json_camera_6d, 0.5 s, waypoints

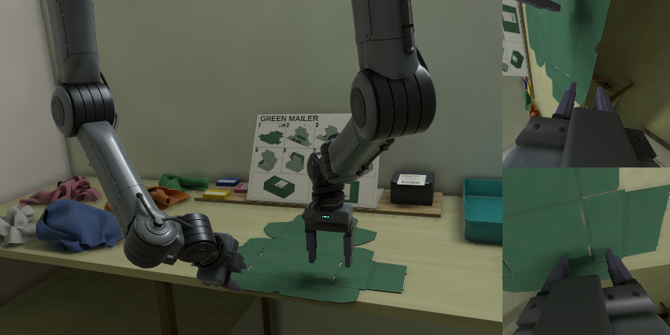R 176 201 1039, 8 96 26, 92 3 -40, 70. L -33 227 983, 33 50 80, -22 87 -45, 38. Base. Camera 525, -8 -96 -26
{"right": {"position": [0.176, 0.201, 1.039], "rotation": [0.389, -0.270, 0.881, 0.918, 0.031, -0.395], "gripper": 0.070}, "left": {"position": [-0.033, 0.227, 0.983], "rotation": [0.919, 0.035, -0.393, -0.224, 0.865, -0.448], "gripper": 0.038}, "base": [0.000, 0.000, 0.000]}

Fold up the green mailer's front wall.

{"right": {"position": [0.176, 0.200, 1.040], "rotation": [0.389, -0.271, 0.881, 0.918, 0.031, -0.395], "gripper": 0.070}, "left": {"position": [-0.032, 0.247, 0.979], "rotation": [0.919, 0.036, -0.392, -0.223, 0.869, -0.441], "gripper": 0.038}, "base": [0.000, 0.000, 0.000]}
